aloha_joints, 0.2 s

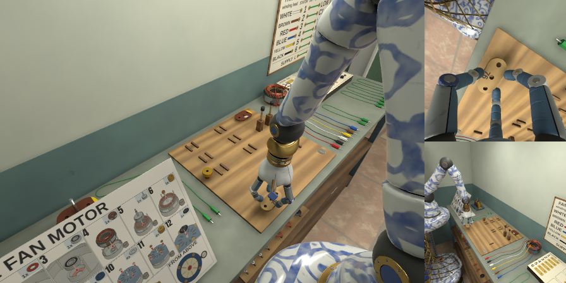R joints 45 31 6 134 -11 16 -17, 308 -205 61, -1 1 -100, 98 -20 -1, 40, tips 0 -31 147, 21 14 145, -22 15 146. Torso joints 586. Base. Camera 201 234 632, 44 -62 -65, -81 -58 0
[0.780, 0.545, 0.100, 2.338, -0.200, 0.276, -0.305, 0.28, 0.000, -0.031, 0.147, 0.021, 0.014, 0.145, -0.022, 0.015, 0.146, 0.586, 0.000, 0.000, 0.000]

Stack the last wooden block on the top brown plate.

[0.810, 0.403, 0.162, 2.323, -0.153, 0.438, -0.326, 0.17, 0.000, -0.019, 0.143, 0.014, 0.008, 0.142, -0.017, 0.007, 0.143, 0.586, 0.000, 0.000, 0.000]
